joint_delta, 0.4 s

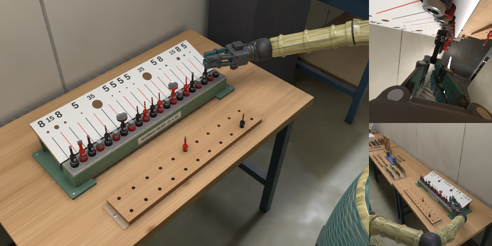R joints 134 74 24 95 37 -51 54, 771 -471 177, 56 82 7, -83 56 0, 13. Torso joints 525. Base. Camera 219 600 1043, 37 -61 -70, -85 -53 0

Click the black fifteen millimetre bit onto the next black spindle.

R487497504496508494490487 B500500500
